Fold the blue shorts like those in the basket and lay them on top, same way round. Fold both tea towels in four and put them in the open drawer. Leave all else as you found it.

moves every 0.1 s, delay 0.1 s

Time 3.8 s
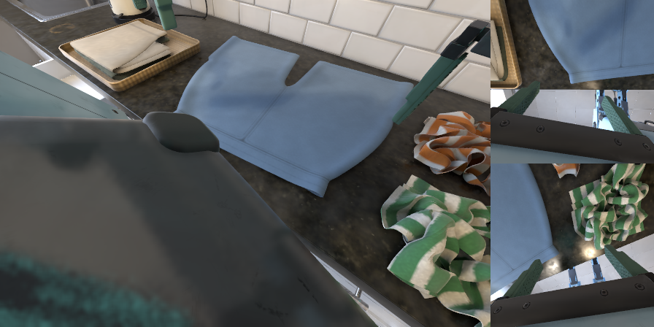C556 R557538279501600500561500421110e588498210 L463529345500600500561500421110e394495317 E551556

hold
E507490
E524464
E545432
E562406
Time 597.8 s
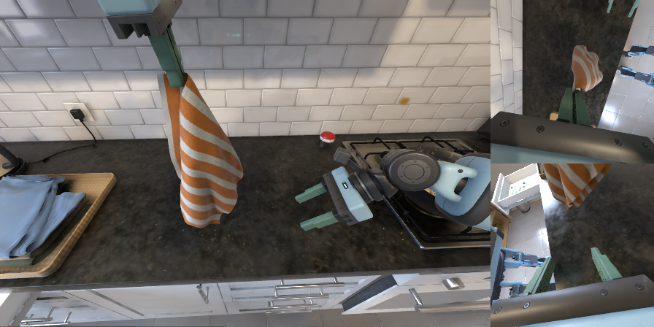C542 R534593310426567503509506599066e635556262 L474525326506597524497524403002e405498283 E500542

hold
hold
hold
hold
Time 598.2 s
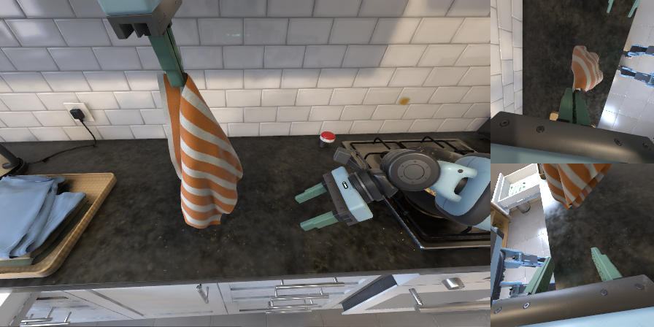C542 R534593310426567503509506599066e635556262 L474525326506597524497524403002e405498283 E500542

hold
hold
hold
hold
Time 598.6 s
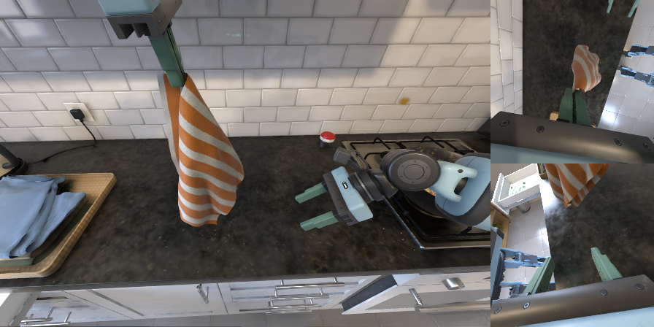C542 R534593310426567503509506599066e635556262 L474525326506597524497524403002e405498283 E500542

hold
hold
hold
hold
hold
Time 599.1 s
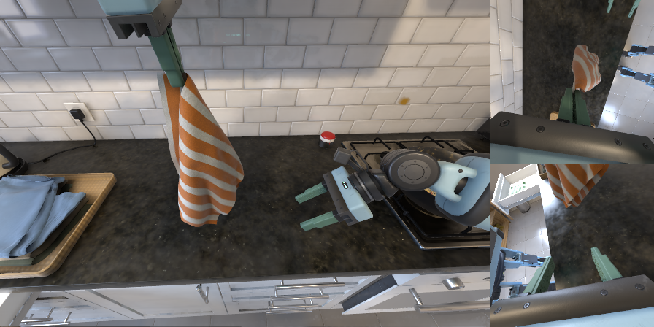C542 R534593310426567503509506599066e635556262 L474525326506597524497524403002e405498283 E500542

hold
hold
hold
hold
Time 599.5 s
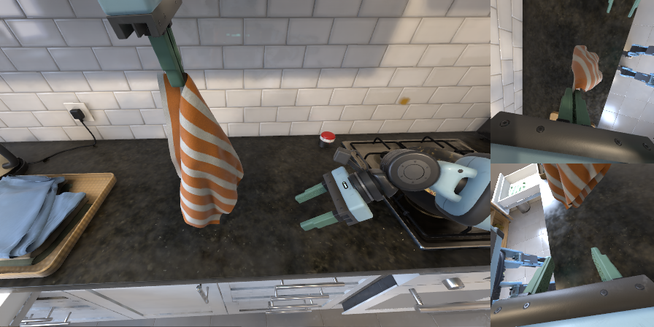C542 R534593310426567503509506599066e635556262 L474525326506597524497524403002e405498283 E500542

hold
hold
hold
hold
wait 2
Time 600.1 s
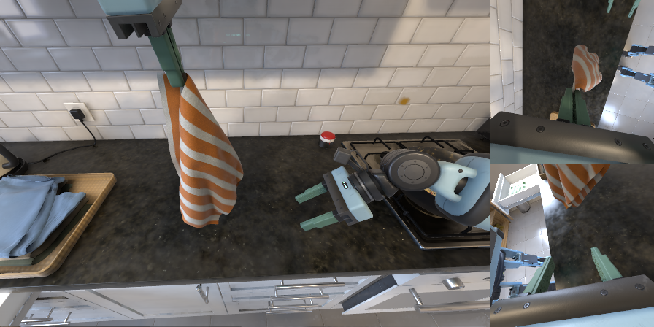C542 R534593310426567503509506599066e635556262 L474525326506597524497524403002e405498283 E500542

hold
hold
hold
hold
L498498504499502507500
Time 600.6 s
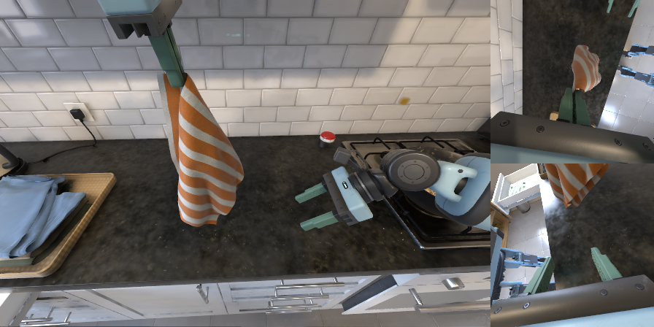C542 R534593310426567503509506599066e635556262 L474525326506597524497524403002e405498283 E500542

L495497508498505514500
L495498509498506516500
L494499509498505516500
L493498509499505517500e525488499
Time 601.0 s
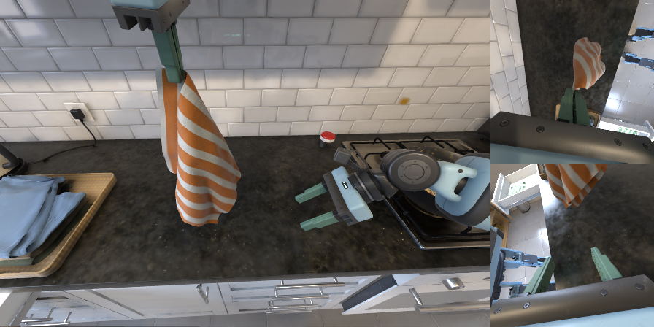C542 R534593310426567503509506599066e635556262 L472524329489597521487520403002e414496285 E500542

L493498509498506517500e524485494
L493497508498506517500e524485493
L494498509499505516500e523488494
L494498509499505516500e522492497
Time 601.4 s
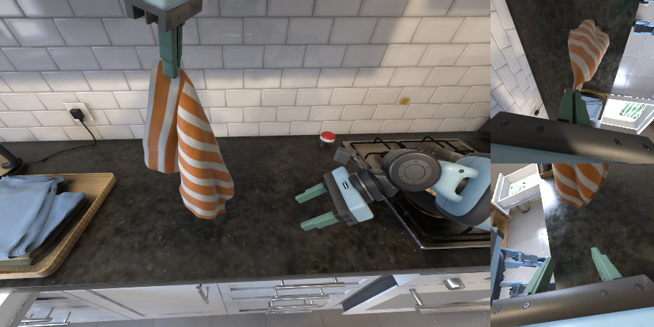C542 R534593310426567503509506599066e636556262 L469523333466592521475512404002e425490282 E500542

L493498509498506516500e522494498
L493497509498506516500e522492495
L493499508499505516500e519496498
L494497508502505514500e512497498
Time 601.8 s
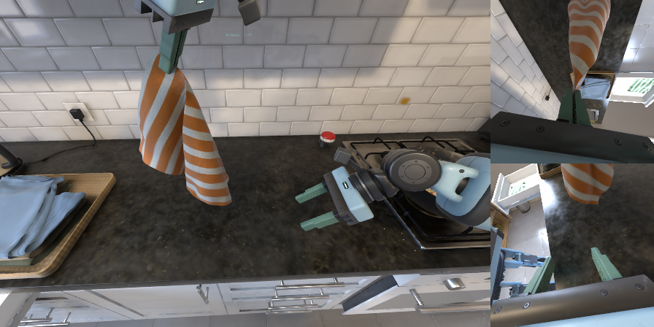C542 R534593310426567503509506599066e636556262 L466522337447582522465503406002e434487281 E500542

L494499510504506512500
L494499510506506511500
L494500510506506510500
L495500509506506510500
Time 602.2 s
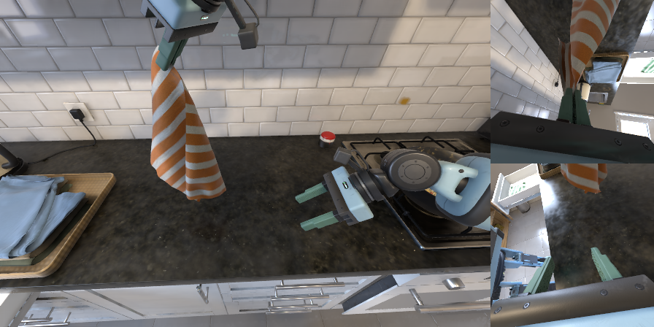C542 R534593310426567503509506599066e636556262 L464522341435569532457502410002e436487280 E500542

L495500509506506510500
L495500509506506510500
L494501510506506510500
L494501509506506510500
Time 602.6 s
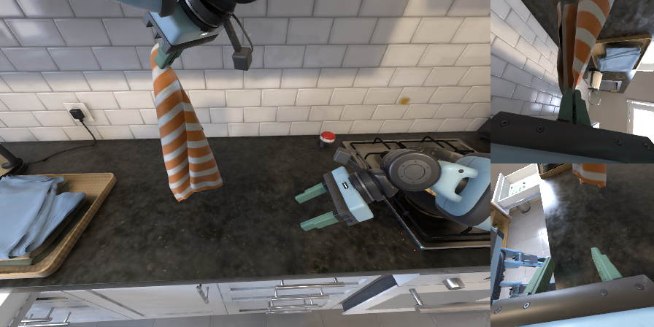C542 R534593310426567503509506599066e636556262 L461522345429556544449503414002e435486280 E500542

L495501509506506511500
L495502508506506511500
L495502508505506510500
L494502508505506510500
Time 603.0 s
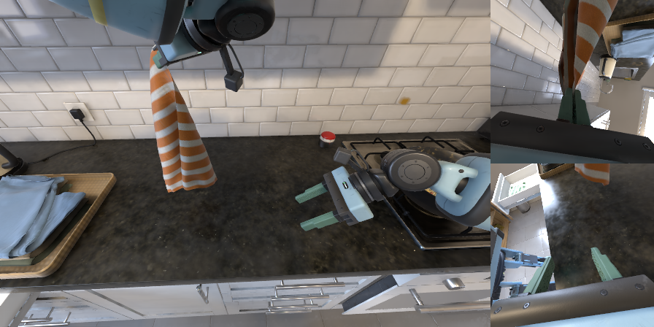C542 R534593310426567503509506599066e636556262 L459522349426539554441502419002e435486280 E500542

L494502507506505509500
L497502505504504506500
hold
hold
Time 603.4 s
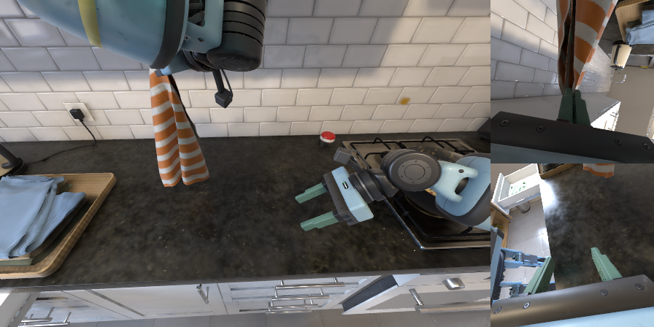C542 R534593310426567503509506599066e636556262 L457523352426527562436500423002e435486280 E500542

hold
hold
hold
hold
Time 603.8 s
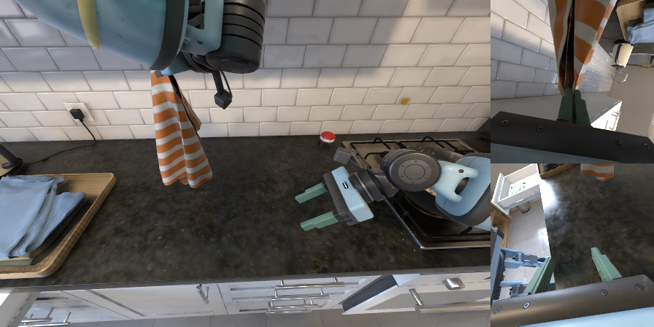C542 R534593310426567503509506599066e636556262 L457523352426528562436500423002e435486280 E500542

hold
hold
hold
hold
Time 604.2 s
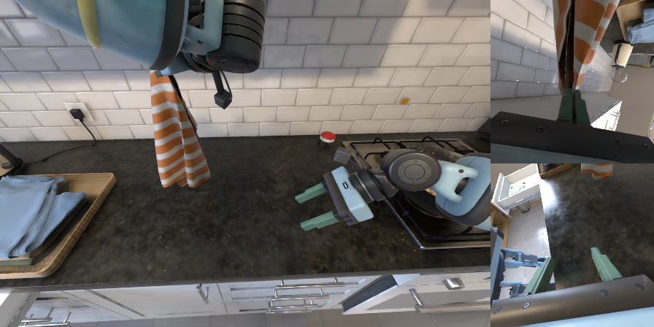C542 R534593310426567503509506599066e636556262 L457523352426528561436500423002e435486280 E500542

hold
hold
hold
hold
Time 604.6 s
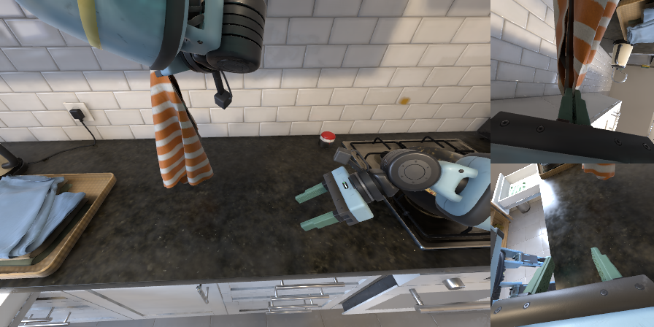C542 R534593310426567503509506599066e636556262 L457523352426528561436500423002e435486280 E500542

hold
hold
hold
hold
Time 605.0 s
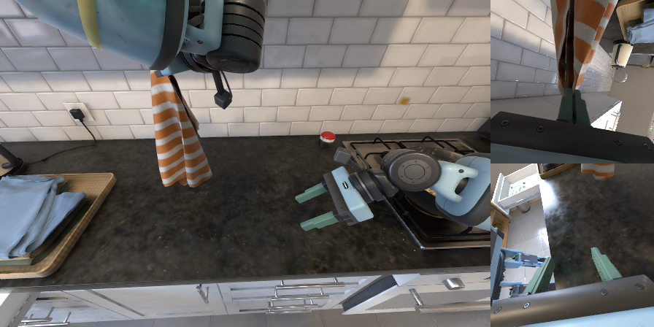C542 R534593310426567503509506599066e636556262 L457523352426528561436500423002e435486280 E500542

hold
hold
hold
hold
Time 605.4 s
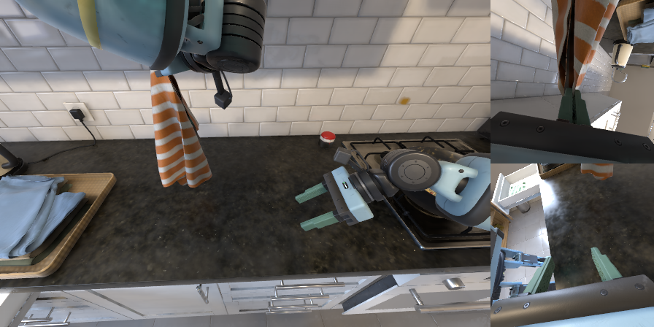C542 R534593310426567503509506599066e636556262 L457523352426528561436500423002e435486280 E500542

hold
hold
hold
hold
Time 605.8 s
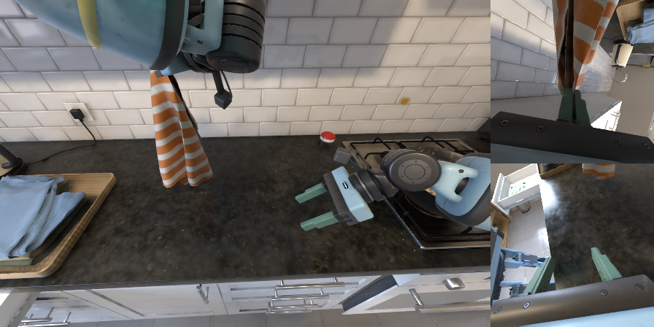C542 R534593310426567503509506599066e636556262 L457523352426528561436500423002e435486280 E500542

hold
hold
hold
hold
hold
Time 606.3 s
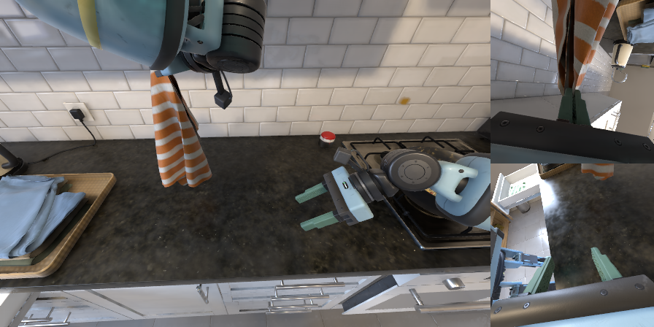C542 R534593310426567503509506599066e636556262 L457523352426528561436500423002e435486280 E500542

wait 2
L509502497500499499500
L517504495500497499500
L520505494499497500500
L519505494499498499500
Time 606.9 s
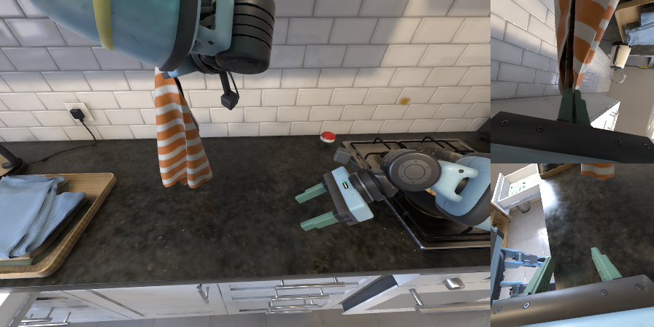C542 R534593310426567503509506599066e636556262 L462524351425529559438500421002e440487281 E500542

L518505493499498499500
L516506493499497499500
L515507494500497499500
L514507494500498499500
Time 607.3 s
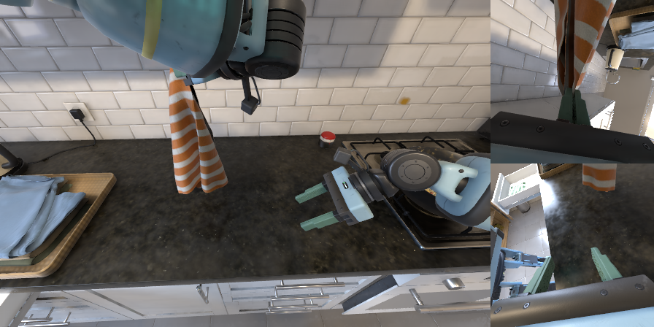C542 R534593310426567503509506599066e636556262 L469527348423531556441500419002e447489282 E500542

L513508494499499499500
L511508492
L510508490499500499500
L509509489e507500499
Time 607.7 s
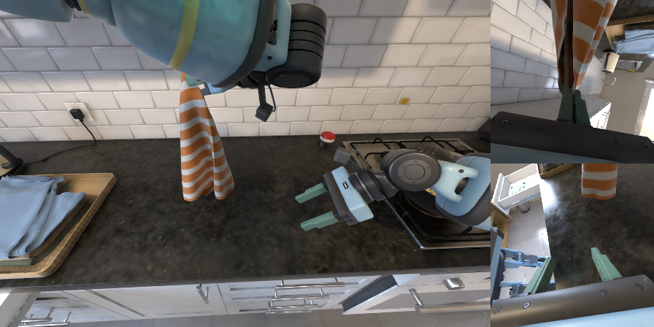C542 R534593310426567503509506599066e636556262 L475530344423532554443500418002e451491283 E500542

L508510488499500499500e509496494
L508510486499500499500e511493490
L507511484499500499500e509495492
L506511483
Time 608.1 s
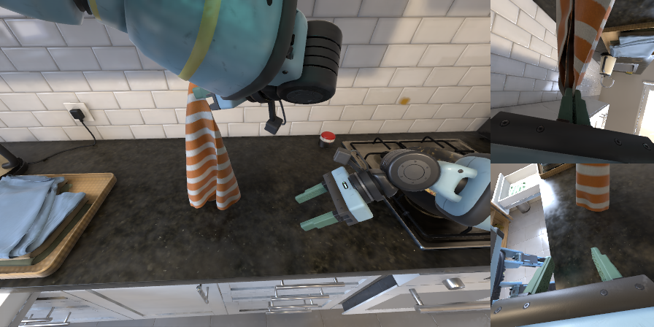C542 R534593310426567502509506599066e636556262 L478535339423534554442500418002e455489280 E500542

L504512482499500498500
L503512481
L502512479499499499500
L502513478499500499500
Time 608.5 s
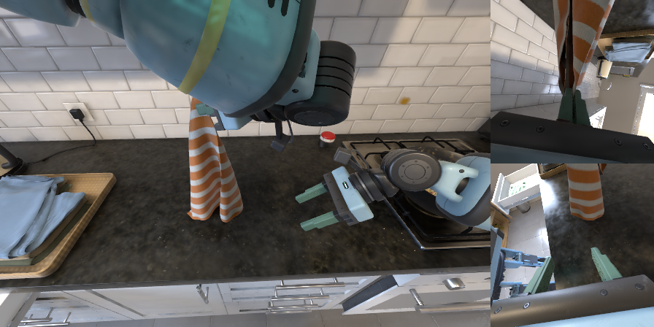C542 R534593310426567503509506599066e636556262 L480540330424536554442500418002e455489280 E500542

L501514478499500499500
L499513479499500499500
L499509487
hold
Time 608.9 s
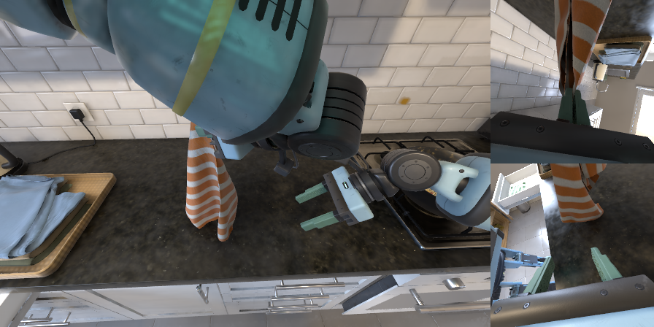C542 R534593310426567503509506599066e636556262 L480545321424537554442500419002e455489280 E500542

hold
hold
hold
hold
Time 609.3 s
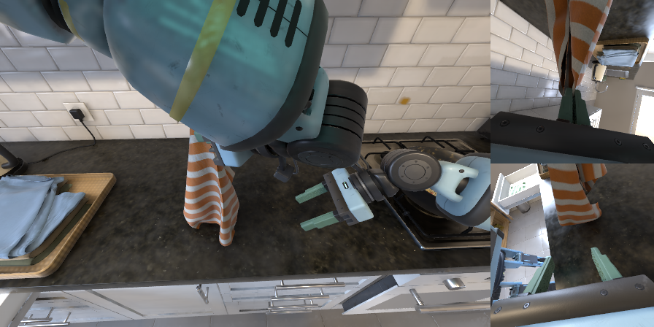C542 R534593310426567503509506599066e636556262 L480546321424538553442500418002e455489280 E500542

hold
hold
hold
hold
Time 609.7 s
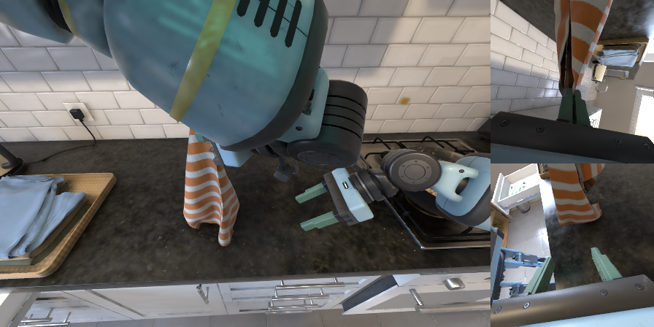C542 R534593310426567503509506599066e636556262 L480546321424538553442500418002e455489280 E500542

hold
hold
hold
hold
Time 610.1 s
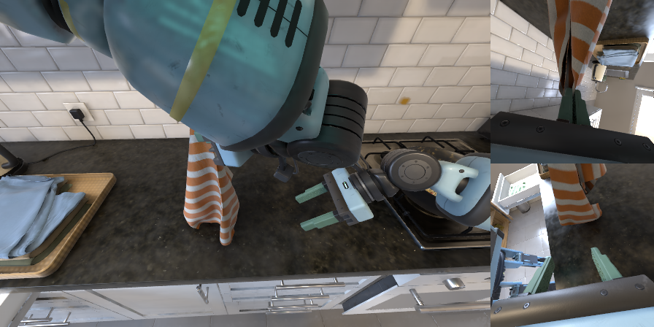C542 R534593310426567503509506599066e636556262 L480546321424538553442500418002e455489280 E500542

hold
hold
hold
hold
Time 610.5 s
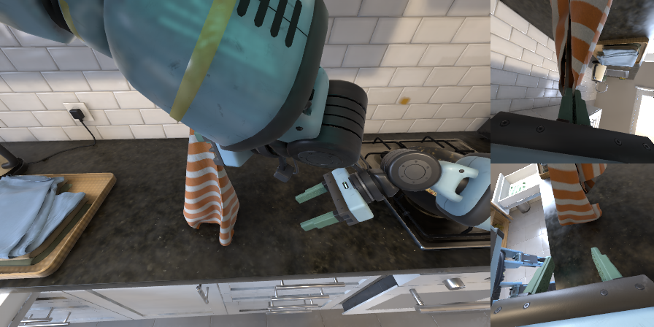C542 R534593310426567503509506599066e636556262 L480546321424538553442500418002e455489280 E500542

hold
hold
hold
hold
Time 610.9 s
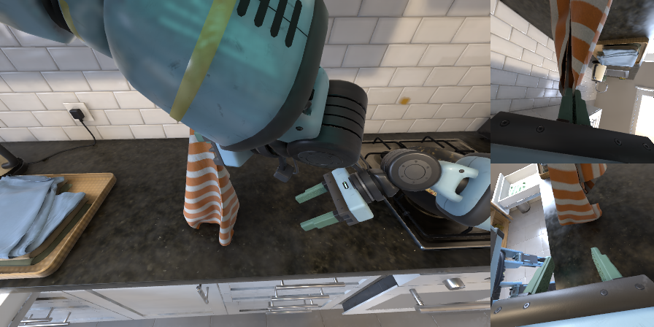C542 R534593310426567503509506599066e636556262 L480546321424538553442500418002e455489280 E500542

hold
hold
hold
hold
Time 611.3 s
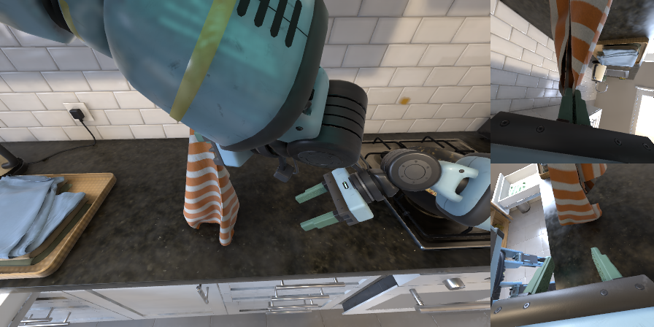C542 R534593310426567503509506599066e636556262 L480546321424538553442500418002e455489280 E500542

hold
hold
L492502499498499496500
L484503498496498493500e478495501
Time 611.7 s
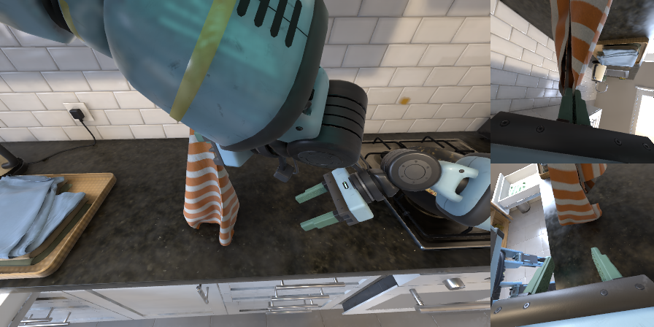C542 R534593310426567503509506599066e635556262 L479546321425540553443500418002e453488280 E500542

L481504499495498491500e473495501
L481504499494497491500e473498502
L482506498494497492500
L482505498495498492500
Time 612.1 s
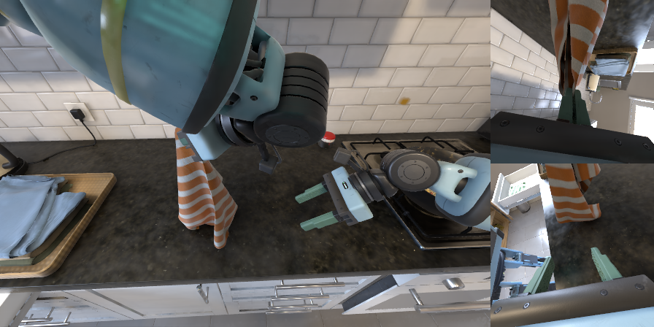C542 R534593310426567502509506599066e636556262 L471548320429553546446500416002e441487281 E500542

L482505498495498491500
L482507499494498491500
L482507499494498492500
L483507499495497492500
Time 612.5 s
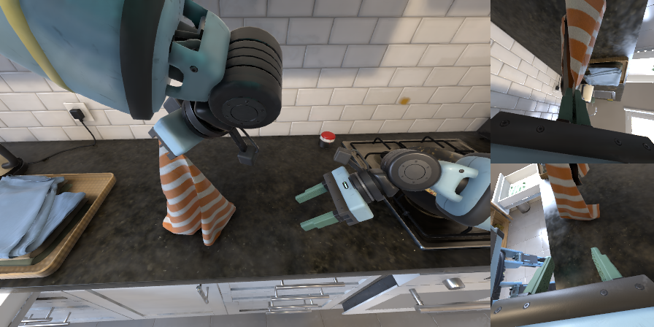C542 R534593310426567503509506599066e636556262 L463551320435566539448500414002e428489282 E500542

L483507498495497492500
L483507498495498492500e473503496
L483507498495498491500
L483507498496497491500
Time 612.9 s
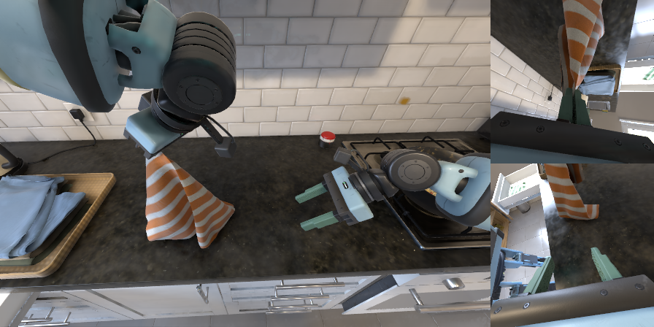C542 R534593310426567503509506599066e636556262 L455554319443576532452500413002e416491281 E500542

L482509499496497491500
L483509499496498491500
R500500500 L484510498495498491500
L484510498495497492500
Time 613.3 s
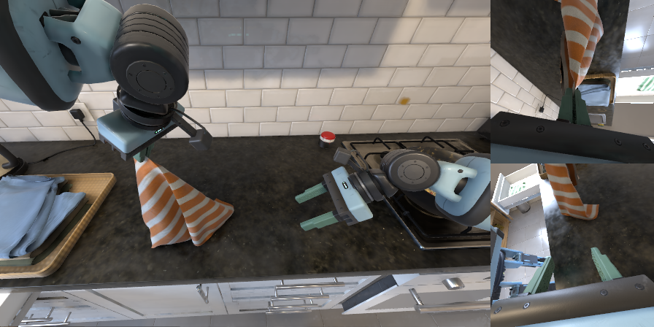C542 R534593310426567503509506599066e636556262 L448558319453585524455501411002e403496279 E500542

L483510499496497492500
L484511499496497491500
L484512498496497491500
L484513498496497491500
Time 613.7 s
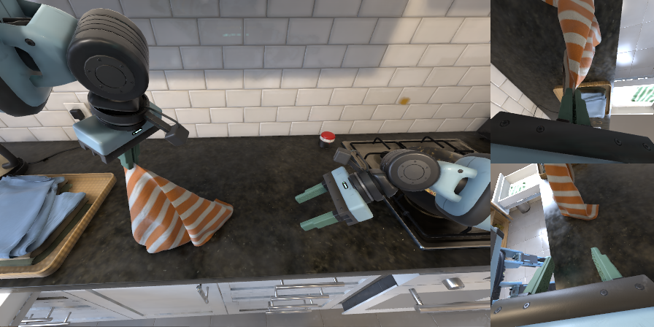C542 R534593310426567503509506599066e636556262 L441563318464592517459501409002e391502277 E500542

L484513499496497491500
L484513499496498491500e478514489
L484513499496498491500
L486512499496498492500
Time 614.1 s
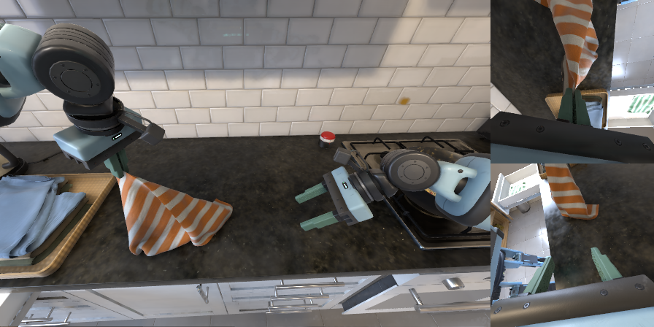C542 R534593310426567503509506599066e636556262 L434569318477597510462500407002e381509272 E500542

L491509499497498495500
hold
hold
hold
